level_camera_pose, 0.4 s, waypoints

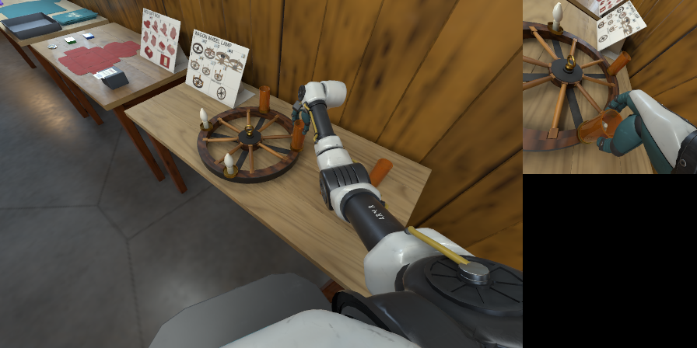R 155 548 674, 0 100 -1, -39 1 92, 47, tips 15 14 124, 24 76 126, 6 76 125, -10 43 56, -22 42 50. Base. Camera 1503, 0 78 62, 100 0 0
R539637418500600499461501592047t500500500i500500500m500500500r500500500l500500500 B500500500

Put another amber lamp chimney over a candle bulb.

R539640418500600499462501593032t501512498i499495500m500495499l501500500 B499500500
